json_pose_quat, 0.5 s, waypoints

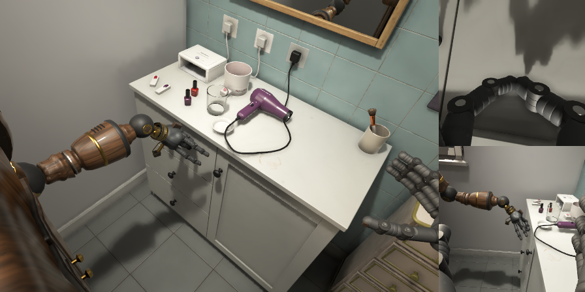R 608 -204 1125, -15 99 1, 98 15 14, 126, tips 0 -75 145, 23 74 147, 0 74 147, -23 74 147. L 645 379 756, 74 -17 -65, 23 97 0, 0, tips 0 11 141, 23 -89 139, 0 -1 143, -23 -91 139. Camera 174 -181 1503, 52 46 -72, 73 -68 9
{"right": {"position": [0.608, -0.204, 1.125], "rotation": [0.506, -0.420, -0.565, -0.499], "gripper": 0.126, "thumb": [0.000, -0.075, 0.145], "index": [0.023, 0.074, 0.147], "middle": [0.000, 0.074, 0.147], "ring": [-0.023, 0.074, 0.147]}, "left": {"position": [0.645, 0.379, 0.756], "rotation": [0.418, 0.104, 0.901, -0.048], "gripper": 0.000, "thumb": [0.000, 0.011, 0.141], "index": [0.023, -0.089, 0.139], "middle": [0.000, -0.001, 0.143], "ring": [-0.023, -0.091, 0.139]}}

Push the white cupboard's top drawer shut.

{"right": {"position": [0.609, -0.204, 1.125]}, "left": {"position": [0.650, 0.378, 0.757], "rotation": [0.420, 0.104, 0.900, -0.048], "thumb": [0.000, -0.008, 0.129], "index": [0.023, -0.083, 0.143], "middle": [0.000, 0.029, 0.117], "ring": [-0.023, -0.091, 0.138]}}
